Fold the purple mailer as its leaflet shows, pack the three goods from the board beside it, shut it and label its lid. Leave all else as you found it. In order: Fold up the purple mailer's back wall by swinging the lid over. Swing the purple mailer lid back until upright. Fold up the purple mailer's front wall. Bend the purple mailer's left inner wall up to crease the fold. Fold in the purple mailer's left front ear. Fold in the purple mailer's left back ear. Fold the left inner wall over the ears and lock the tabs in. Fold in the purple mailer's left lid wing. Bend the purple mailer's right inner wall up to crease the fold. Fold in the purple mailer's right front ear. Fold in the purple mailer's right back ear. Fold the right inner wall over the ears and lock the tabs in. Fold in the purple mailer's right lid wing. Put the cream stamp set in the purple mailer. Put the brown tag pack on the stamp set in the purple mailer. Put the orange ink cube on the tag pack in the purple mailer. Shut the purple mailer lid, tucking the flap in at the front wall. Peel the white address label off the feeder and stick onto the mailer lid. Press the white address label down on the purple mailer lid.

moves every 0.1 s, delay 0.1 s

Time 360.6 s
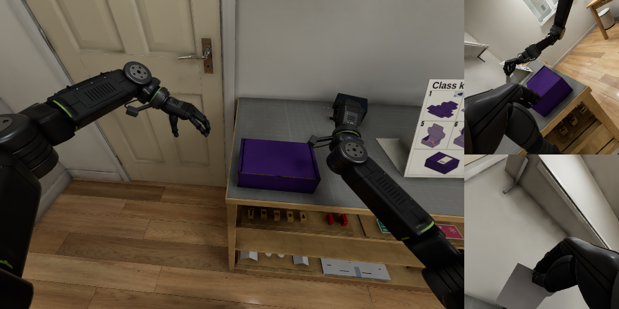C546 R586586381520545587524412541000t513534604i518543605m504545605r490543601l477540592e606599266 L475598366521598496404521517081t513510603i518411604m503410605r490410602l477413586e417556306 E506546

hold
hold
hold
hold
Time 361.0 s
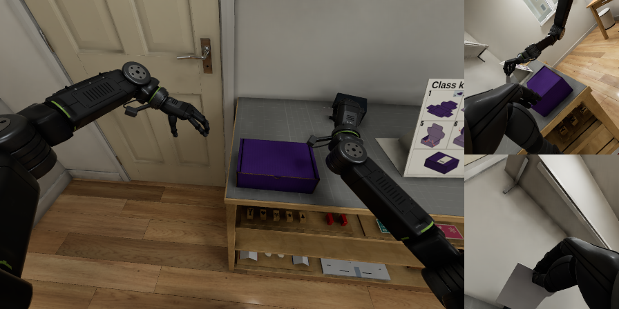C546 R585586381520545587524412541000t513534604i518543605m504545605r490543601l477540592e606599266 L474598366521598496404521517081t513510603i518411604m503410605r490410602l477413586e416556305 E506546

hold
hold
hold
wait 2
Lt514504499i501490496m500489498r499490496l497494496
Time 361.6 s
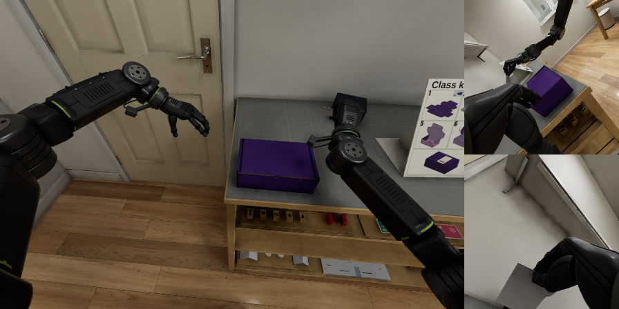C546 R585586381520545587524412541000t513534604i518543605m504545605r490543601l477540592e606599266 L474598366521598496404521517081t513510603i518411604m503410605r490410602l477413586e416556305 E506546

Lt516512495i502492496m500485495r498485494l496496497
Lt515515492i502494497m500485494r497486493l495496497
Lt516512491i502492496m500485493r497486491l496496497
Lt516507492i501490494m500486492r498487490
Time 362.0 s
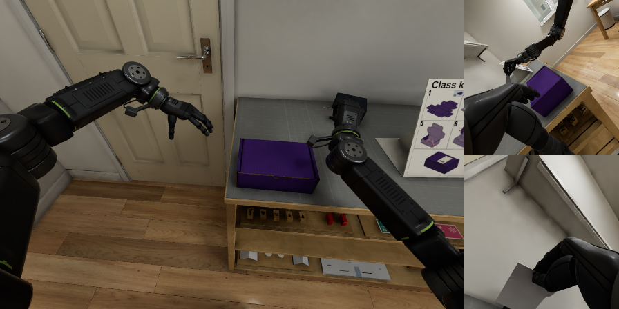C546 R585586381520545587524412541000t513534604i518543605m504545605r490543601l477540592e606599266 L474598366521598496404521517081t528520599i520404601m503396601r488396597l474411585e416556305 E506546

Lt516504492i501492495m501489493r499488489
Lt516503491i501494496m501492494r499491491l499496497
Lt514501493m500494497l499496497
Lt511499494i501495496m500496498l499496496
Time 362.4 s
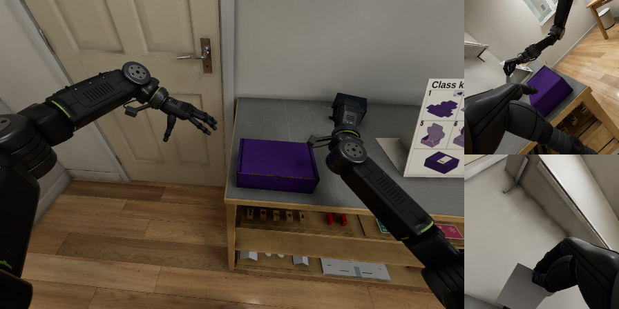C546 R585586381520545587524412541000t513534604i518543605m504545605r490543601l477540592e606599266 L474598366521598496404521517081t549526590i521395596m504380592r486381584l472408583e416556305 E506546

Lt512500492i500495495m500496497l499496496
Lt511501491i500495496m500495496l499496496
Lt510500492i500495495
Lt511498490i501495495m500497497l498496496
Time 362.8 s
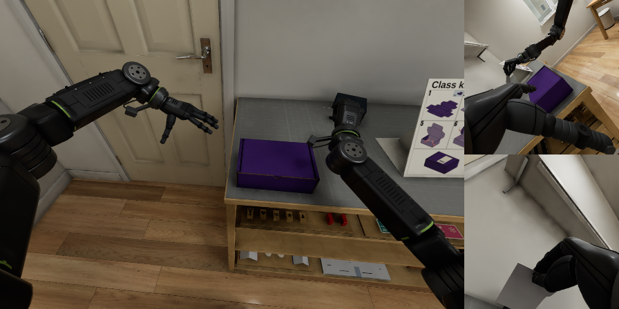C546 R585586381520545587524412541000t513534604i518543605m504545605r490543601l477540592e606599266 L474598366521598496404521517081t566523582i521390592m504374588r485378582l471405580e416556305 E506546

Lt512497489i501495495m500499499
Lt510497490l498496496
Lt508497491i500495495l499496496
L501499499t508496491i500495495l499496496
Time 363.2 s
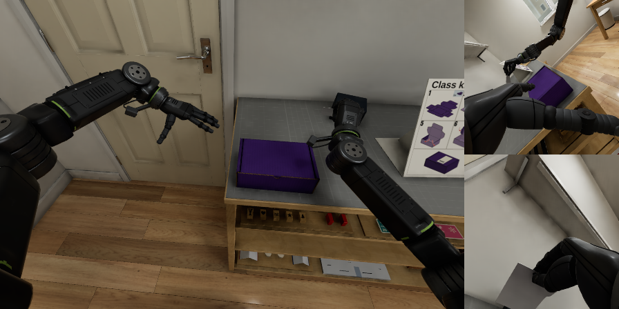C546 R585586381520545587524412541000t513534604i518543605m504545605r490543601l477540592e606599266 L474598366521598496404521517081t580519569i522385588m504371586r485378582l470402578e416556305 E506546

Lt507496492i500495495l499497496
Lt506496492i501496495l499497496
L500499498t506496491i501497496l499497496
Lt506496491i501497496
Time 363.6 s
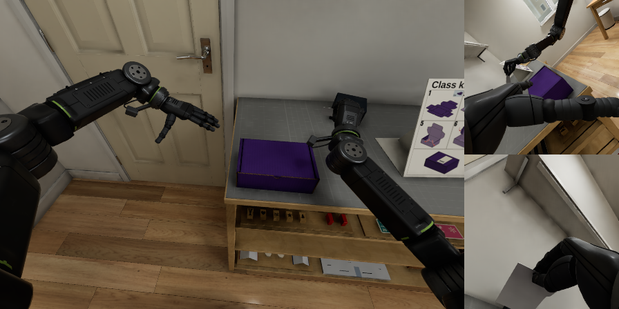C546 R585586381520545587524412541000t513534604i518543605m504545605r490543601l477540592e606599266 L474598366521598496404521517081t589515559i522381583m504371586r485378582l469399574e416556305 E506546

Lt505497492l498497496
R494499494500499500500 L507501499t505496489l499497496
R483499486501496501500 L521503501500498500500t505495486l499498497
R470499476501493502500 L537506502500497500500t505495486i500498497
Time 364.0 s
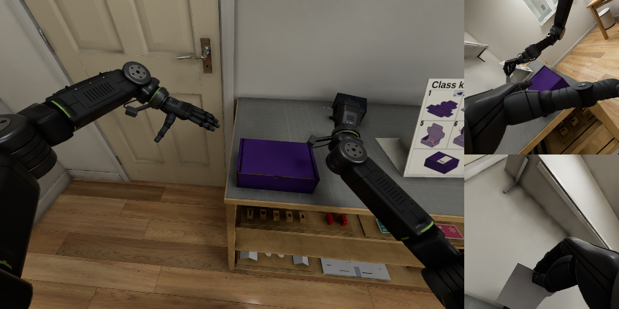C546 R585586380520545587524412541000t513534604i518543605m504545605r490543601l477540592e606599266 L474598366521598496404521517081t596508548i523379582m504371586r485378582l468396571e416556305 E506546

R460498468501491504500 L549509502500497500500t504495488
R454499463501490504500t503509497m500497498 L556511501500497500500t502496488e531505513
R450499462501489504500t503511496i499492497m500496498 L558512500501497500500t501500490e532504512
R449500461502488504500t503512496 L554512498501497500500e531505511
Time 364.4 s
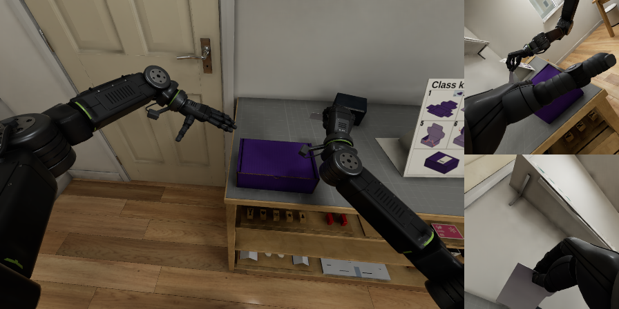C546 R573586371510545589523412542000t513534604i518543605m504544605r490543601l477540592e606602262 L489601367521598497403521513081t602497533i523380582m504371586r485378582l467396571e424558309 E506546

R449500461502488504500 L547511497e529506509
R451501462502488504500i500490496 L534508497e523504507
R454502465501489504500 L519504498
R463504472501491503500 L507501498
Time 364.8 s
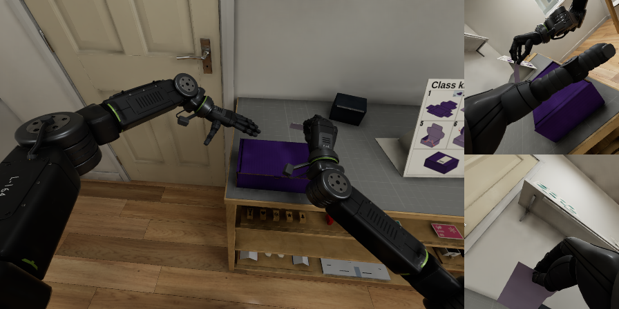C546 R555586358496543590521412543000t513535604i518543606m504544605r490543601l477540592e605606257 L505605367520598497403521511081t603498527i523380582m504371586r485378582l467396571e433560312 E506546

R473507480501494502500t502512495i498492497
R485509488
R493512494t501507498i498495498m500497499
R498513498500499500500i498494497
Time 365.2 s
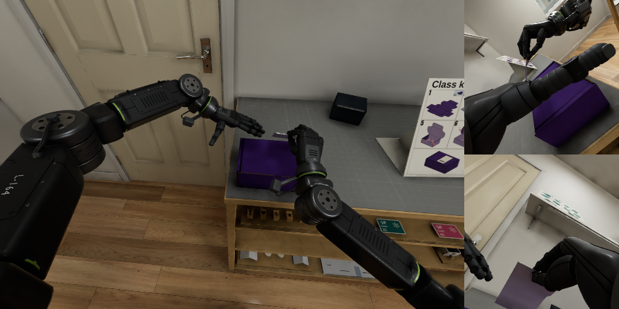C546 R545588351488542590520412544000t514535604i519543606m504544605r490543601l477540592e603609255 L508605367521598498403521511081t603498527i523380582m504371586r485378582l467396570e434559312 E506546

R499513499
R500513497500499500500t502508497
R499512493500499501500
R499513490500498502500 L505501498
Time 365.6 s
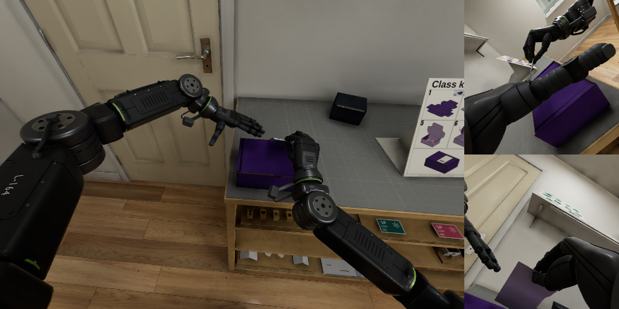C546 R544592350487542590520412544000t513535604i518543605m504544605r490543601l477540592e602611253 L507605367521598498403521511081t603498527i523379582m504371586r485378582l467396570e434559312 E506546

R499514488500498502500 L514504496
R499515488501497502500 L522507495
R500516489501497502500 L527508494
R500516491501497502500 L528510494
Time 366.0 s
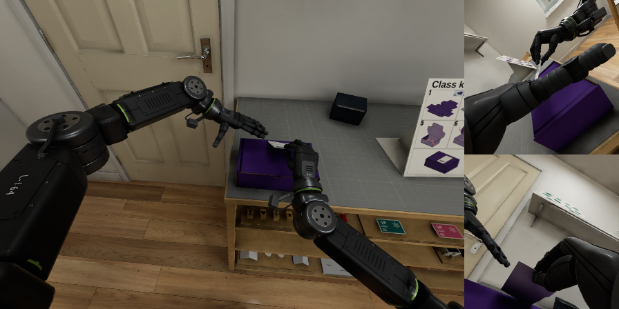C546 R544597347484542589521413544000t513535604i518543605m504544605r490543601l477540592e603612248 L511607366521598498403521511081t603498527i523379581m504371586r485378582l467396570e436560313 E506546

R500516492500497501500 L528511493
R499517492500497501500 L525513493
R499517493500497501500 L522514494
R499514494 L516513495
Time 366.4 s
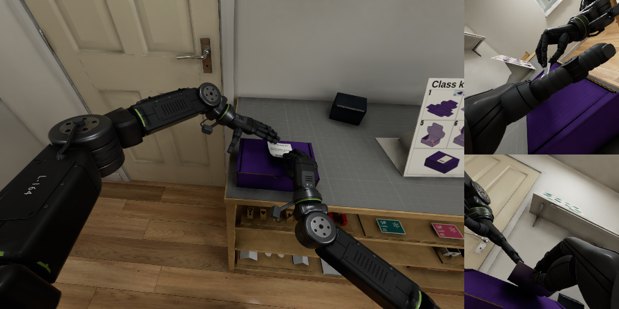C546 R544603344480541589520413545000t513535604i518543605m504544605r490543601l477540592e603613244 L520610364521598498403521511081t603498527i523379581m504371586r485378582l467396570e443562314 E506546

hold
hold
L500500499
hold
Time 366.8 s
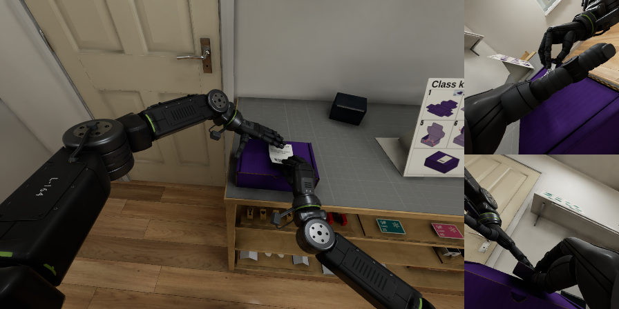C546 R543607343478541589520413545000t514535604i518543605m504544605r490543601l477540592e603613242 L525614363521598498403521511081t603498527i523379581m504371586r485378582l467396570e446565314 E506546

Rt501507497m500498498
L500502499
L499507499
L499512499
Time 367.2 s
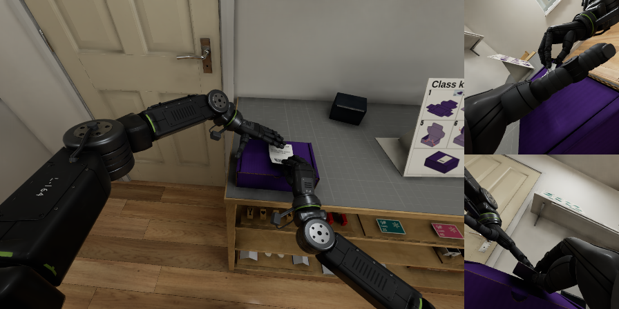C546 R543607343478541589520413545000t513534604i518543605m504544605r490543601l477540592e603613242 L525614363521598498403521511081t603498527i523379581m504371586r485378582l467396570e446565314 E506546

L499514499e505505499
L500515499
L500514499
L500512498
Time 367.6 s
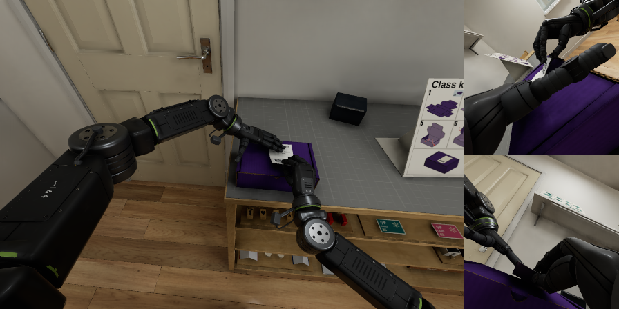C546 R543607343478541589520413545000t513534604i518543605m504544604r490543601l477540592e603613242 L525619363521598498403521511081t603498527i523379581m504371586r485378582l467396570e447567314 E506546

Li500498496r500500501
Li500496494m500503503r500502503
Li501496494m500504504r500504505
L500503499i501496494m500506506r500506507
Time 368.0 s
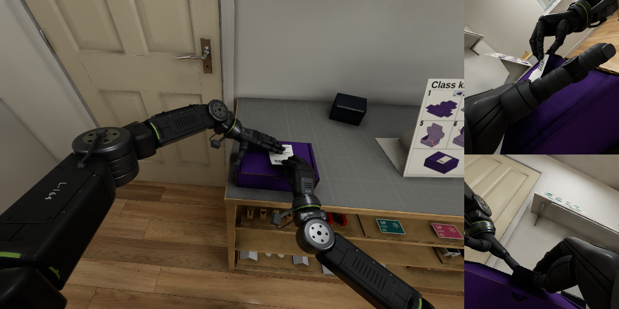C546 R544607343479541589520413545000t513534604i518543605m504545605r490544601l477540592e603613242 L525621364522597498403522511081t603498527i522376578m504368582r485376579l467396570e448569314 E506546

Li501500500m500509510r500507507
Li500504505m500509510r500506506
Rt501504499i500497499m500499500 Li499504506m500508509
R500498500t499500500i500499500m500499500 Li499504505r500507507
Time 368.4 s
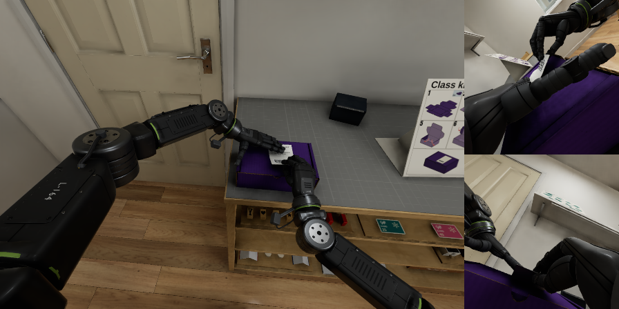C546 R543607343478541589520413545000t513534604i518543605m504545605r490544601l477540592e603613242 L525621364523597498403523511081t603498527i523375576m504370584r485378581l467396570e447569314 E506546

R500497500t500499500i500501500m500501500r500501500l500501500 Lm501507508r500507508
R500496500t500498500i500502500m500502500r500502500l500502500 Li500503503r501508508
R500496500t500498500i500503500m500503500r500503500l500503500 Li500504504r501508508
R499495500t500497500i500504500m500503500r500504500l500503500 Li500505505m501507508
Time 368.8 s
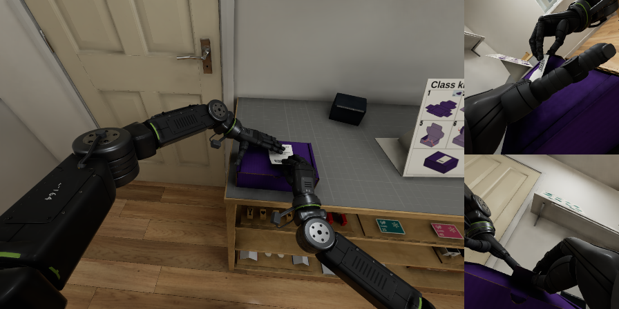C546 R543606344478541589520413545000t513532604i518543605m504546605r490545601l477541592e603613243 L525621364523597498403523511081t603498527i522378580m504370584r485378582l467396570e447569314 E506546

R499495501t500491500i500511500m500508500r500508500l499512500 Li500505506m501507508
R499495500t501489499i500511500m500508500r500509501l499513500 Li500505506m500508508r501506507
R499497498t501490499r500508501l500512500 Lm500508508r500506506
R499498493t502493499m500503500l500507500 Lm500507507r500505505
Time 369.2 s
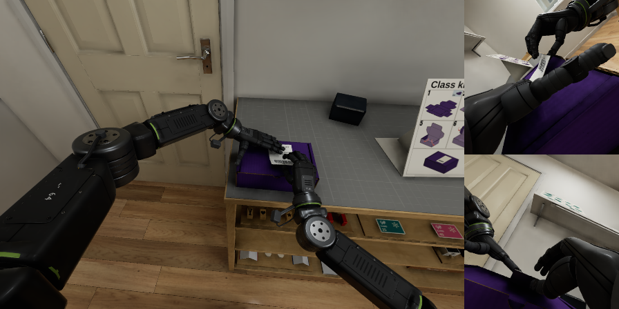C546 R543605344478541589520413545017t511523604i518553605m504553605r490553602l476551592e603613243 L525621364524597498403524511081t603498527i522380582m504371586r486379583l467396570e447569314 E506546

R498498488t503496500 Li500504505m499507507r499504503
R498499485t503499500l500502500 Li499504504
R498499485 Lm496507506r497503503
R499500485500499500500t503502500 Li498498497m493507506r495502503
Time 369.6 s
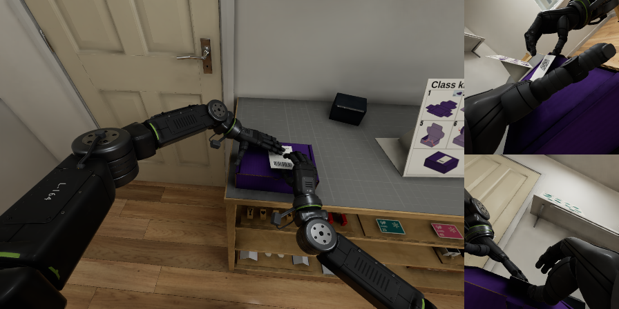C546 R543604342479540589520413545027t511516604i518556605m504556605r490557602l476558592e604613242 L525621363524597498404524512081t603498527i523380583m507371585r487379582l467396570e447569314 E506546

R505497487500498499500t503502500 Li496495494m490507506r495501502
R516493490499497498500t503503500 Li494495494m490507507r496501501
R526491497496495495500t500504500 Li495496494m491505506r499501500
R531491505494491491500t498503500 Li501499498m494505506r501496494
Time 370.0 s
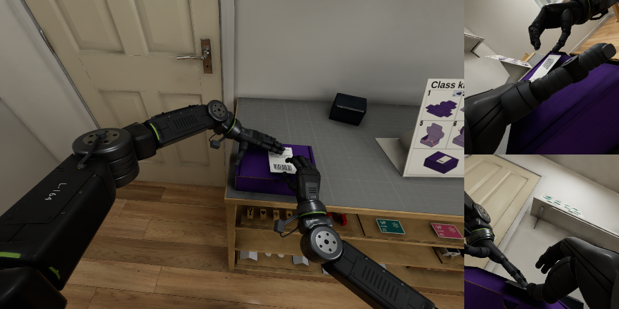C546 R545604338477541588519413545025t514519604i518556605m504556605r490557602l477559592e608611239 L525621364524597498404524512081t603498527i520377578m501370584r482378582l467396570e448569314 E506546

R529492510492488487500 Li504501501m500505507r504495494
R525494513491486486500 Lm505508509r505495494
R520497513490486486500 Li503499498m509511512r505496494
R517499512491487486500 Li504496494m510510511r500501501
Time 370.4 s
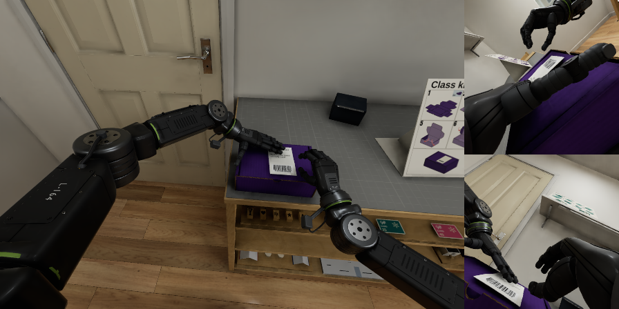C546 R554601340473551582502415553022t513522604i518557605m504556605r490557602l477559592e620597239 L525621364523597498403523512081t603498527i521378579m501368582r486374577l467396570e448569314 E506546

R514504510493489488500 Li504496494m510511510r498505506
R509512506495493492500 Li502497495m509510510
R505519502 L499501497i498502502m506509509r498503504
R501524500 L499498497i497504506m503512512r498503504
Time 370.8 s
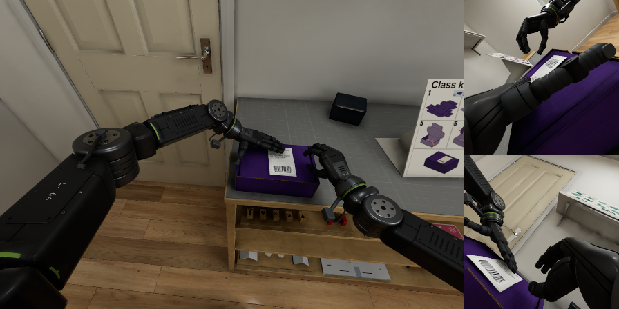C546 R559603343470562573482422560022t512522604i518557605m504556605r490557602l477559592e626586242 L525621364523597498403523510081t603498527i526374574m507369583r486377580l467396570e447569313 E506546

R500522499 L498497493i498504506m498512512r498504505
R499514499 L497498484i499503504m495512512r498505505
L495501476m493512511
Rt499490503 L494503472m496509508r501501501
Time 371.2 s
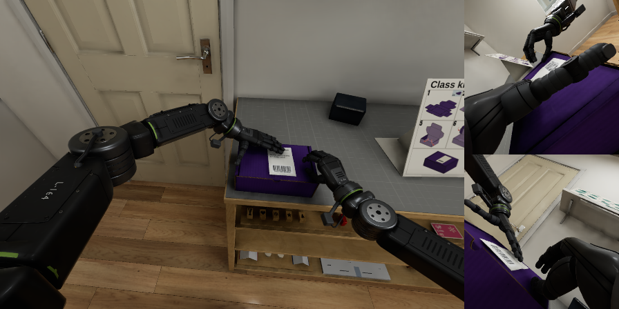C546 R560610343470563572481422560014t513530602i518557605m504556605r490557602l477559592e624590241 L525620362522597498403522510081t603498527i523379581m503373587r484380584l467396570e445568314 E506546

Rt499488503 L494504471m501507506r503498498
Rt499485504 L495504470m509504504r505496496e479493497
Rt499483504 L495503470m512502503r505495495
Rt499481504 L495503469m512501502r501498498
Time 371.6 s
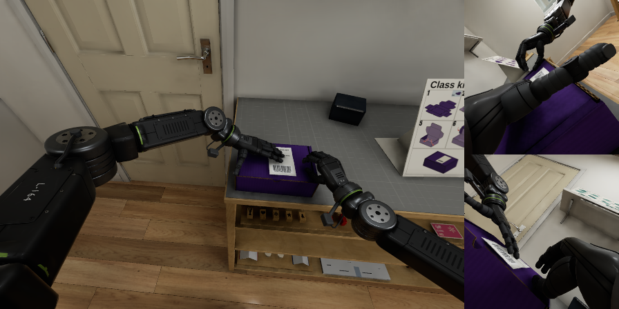C546 R560610344470563572481423560013t513531602i518557605m504556605r490557602l477559592e625590241 L523620353522597499403522510081t603498527i523379581m497373587r486379582l467396570e436567313 E506546

Rt499480503 L492502475m512502502r498501501
Rt499478503 L487501486m509502502r497501501
Rt499477503 L483500496m502502502r498499498
Rt499475503 L481500501m493503503r498496494
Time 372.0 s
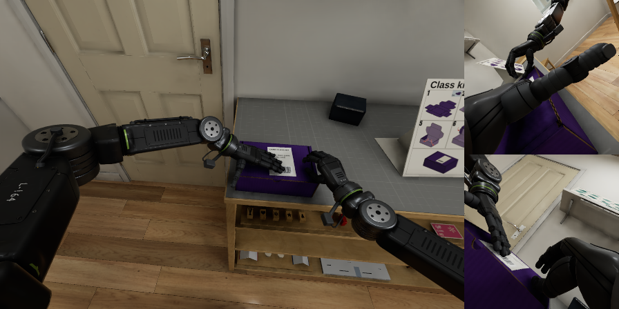C546 R560610344470563572481423560013t513530603i518557605m504556605r490557602l477559592e625590241 L522621345521598499403521511081t603498527i523379581m511371585r487378582l467396570e430565311 E506546

Rt499474502 L484501507m488497496r498496494
Rt499473502 L491501516m488495494r499496494
Rt499472502 L498501526m488496493r500498497e514502504
Rt499471502 L502499530m490496493r500499498e522503507
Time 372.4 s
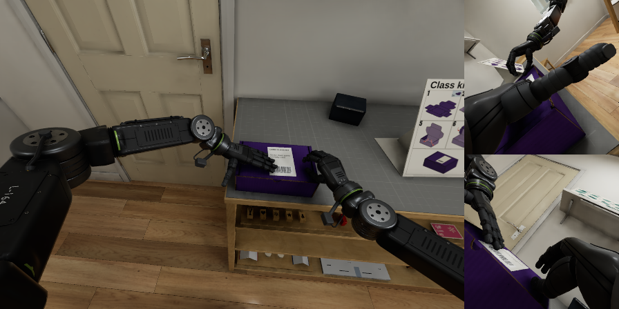C546 R560609344470563572481422560015t513529603i518557605m504556605r490557602l477559592e625590242 L516621347521598498403521511081t603498527i523379581m502370584r484377580l467396570e427566310 E506546

Rt499469501 L504499532m501498497r500499499e525502507
Rt499468501 L504499531m507500500e527502507
Rt499467501 L504499532m508503505
Rt499466501 L503499532m505504505r500501500
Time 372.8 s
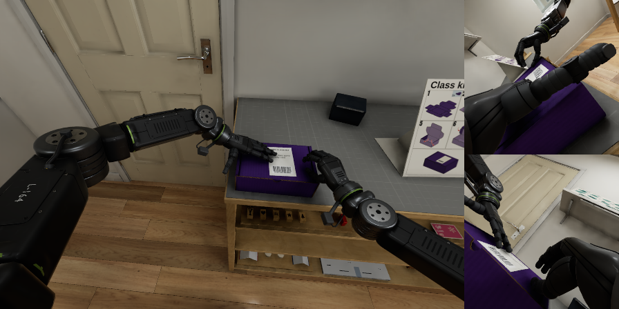C546 R560609344470563572481422560016t513528603i518557605m504556605r490557602l477559592e625589242 L517621357521598498403521511081t603498527i523379581m498367581r485376580l467396570e435567312 E506546

Rt499465500 L507500525
Rt499465500 L515500514m502503503r501502502
Rt499464499 L523500503m501503504
L527500498m500504505
